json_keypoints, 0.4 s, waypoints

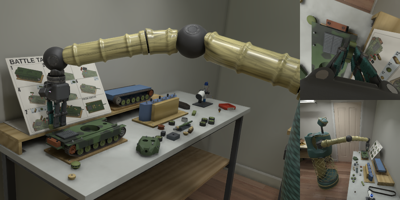R 975 65 114, -1 -1 -100, 100 -6 -1, 17. Camera 119 772 512, 52 -81 -26, -83 -55 7
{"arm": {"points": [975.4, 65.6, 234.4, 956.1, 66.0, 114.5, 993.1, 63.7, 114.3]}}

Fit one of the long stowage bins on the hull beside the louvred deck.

{"arm": {"points": [973.6, 66.0, 228.5, 956.6, 66.1, 108.5, 990.5, 64.1, 108.5]}}
